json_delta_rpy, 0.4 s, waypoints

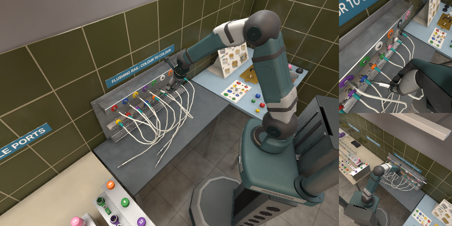R 555 -218 290, 51 41 -75, -29 -74 -60, 0, tips 13 37 125, 18 52 126, 6 44 69. Base. Camera 335 516 983, 18 -63 -75, -96 -28 1

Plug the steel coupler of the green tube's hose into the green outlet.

{"arm": {"position": {"x": 22.7, "y": -20.4, "z": -4.0}, "rotation": {"roll": 2.2, "pitch": 3.0, "yaw": -3.8}, "thumb": {"thumb_x": 2.8, "thumb_y": 13.1, "thumb_z": -3.7}, "index": {"index_x": 1.0, "index_y": -10.9, "index_z": -3.5}, "middle": {"middle_x": 0.0, "middle_y": 0.0, "middle_z": -0.3}}, "base": {"forward": 0.5, "left": 0.0, "turn_left": 0.0}}
